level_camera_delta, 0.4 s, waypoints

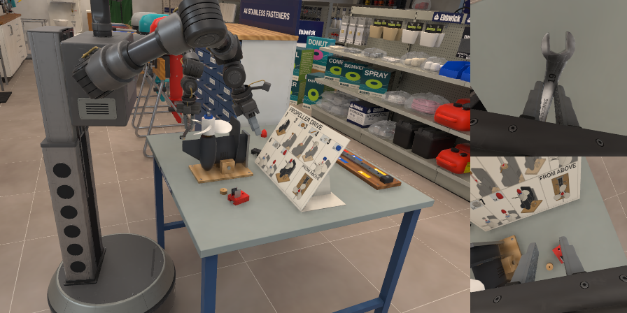R 95 406 1133, 41 91 10, 24 0 -97, 34. L -194 587 1628, 1 100 0, 99 -1 -11, 19. Base. Camera 676, 2 41 91, 100 -6 0

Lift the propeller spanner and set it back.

R500500500 L479559530500442500481 B500500500
